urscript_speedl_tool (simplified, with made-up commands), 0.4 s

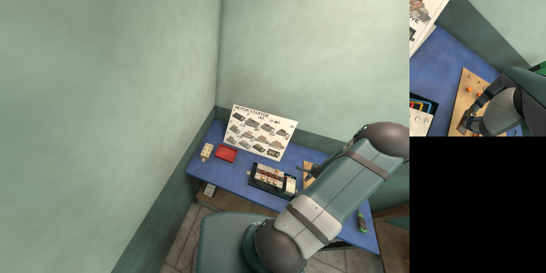R 593 824 367, 6 100 -7, 70 1 72, 4, tips 15 32 125, 16 57 126, 7 44 65. Base. Camera 956, 0 78 63, 100 0 0

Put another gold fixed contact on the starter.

speedl(in_tool([0.213, -0.055, -0.020, -0.03, 0.00, -0.43]), a=5)
rq_move(255)
set_thumb([0.000, 0.000, 0.000])
set_index([0.000, 0.000, 0.000])
set_middle([0.000, 0.003, -0.003])
set_base([0.000, 0.000, 0.000])
